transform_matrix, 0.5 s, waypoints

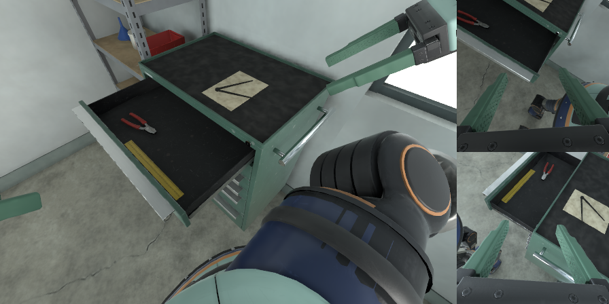R 172 -394 365, 67 33 -67, 48 -88 4, 74. L 324 53 341, 18 -74 -65, -80 -49 34, 80. Camera 91 -54 535, 43 -44 -79, -72 -69 0
right matrix: 0.570 0.478 0.668 0.172 0.347 -0.878 0.331 -0.394 0.744 0.044 -0.666 0.365; gripper: 0.074
left matrix: 0.567 -0.804 0.178 0.324 -0.461 -0.489 -0.740 0.053 0.682 0.338 -0.648 0.341; gripper: 0.080

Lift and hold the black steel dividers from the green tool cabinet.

right matrix: 0.653 0.441 0.616 0.326 0.376 -0.895 0.242 -0.443 0.657 0.073 -0.750 0.295; gripper: 0.068
left matrix: 0.567 -0.804 0.178 0.324 -0.462 -0.489 -0.740 0.053 0.682 0.338 -0.649 0.341
